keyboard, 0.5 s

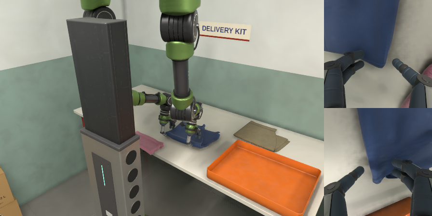R 183 857 1314, 21 94 27, 59 -34 74, 56, tips 0 -37 146, 12 36 146, -12 36 146. L 26 856 1438, 21 94 27, -58 34 -74, 57, tips 0 38 145, 12 -36 146, -12 -36 146. Base. Camera 1704, -1 43 90, 100 2 0

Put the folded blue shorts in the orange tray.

R> f7 L> f8
